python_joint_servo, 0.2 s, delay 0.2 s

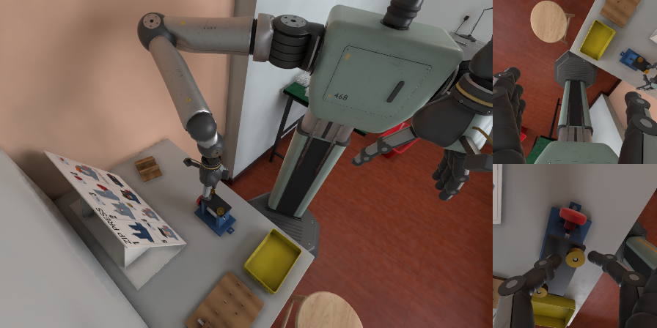R joints 84 78 -114 129 -66 -19 -43, 316 -356 867, -1 1 -100, -100 -1 1, 32, tips 0 -26 145, 23 101 130, 0 24 147, -23 101 131. L joints 138 19 -97 108 -84 45 -91, 409 39 1275, 0 0 -100, 0 -100 0, 126, tips 0 76 145, 23 -74 147, 0 -74 147, -23 -74 147. Torso joints 801. Base. Camera 746 -194 1560, -65 -9 -75, -28 95 13
right.servo_j([1.458, 1.366, -1.997, 2.255, -1.148, -0.334, -0.759])
right.gripper.move(0.032)
right.move_thumb(0.000, -0.026, 0.145)
right.move_index(0.023, 0.101, 0.130)
right.move_middle(0.000, 0.024, 0.147)
right.move_ring(-0.023, 0.101, 0.131)
left.servo_j([2.403, 0.326, -1.701, 1.889, -1.459, 0.792, -1.586])
left.gripper.move(0.126)
left.move_thumb(0.000, 0.076, 0.145)
left.move_index(0.023, -0.074, 0.147)
left.move_middle(0.000, -0.074, 0.147)
left.move_ring(-0.023, -0.074, 0.147)
torso.move(0.801)
base.move(0.000, 0.000, 0.000)

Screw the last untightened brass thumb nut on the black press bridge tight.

right.servo_j([1.493, 1.364, -2.035, 2.259, -1.142, -0.336, -1.709])
right.move_index(0.023, 0.103, 0.128)
right.move_ring(-0.023, 0.103, 0.129)
left.servo_j([2.404, 0.326, -1.701, 1.888, -1.460, 0.793, -1.587])
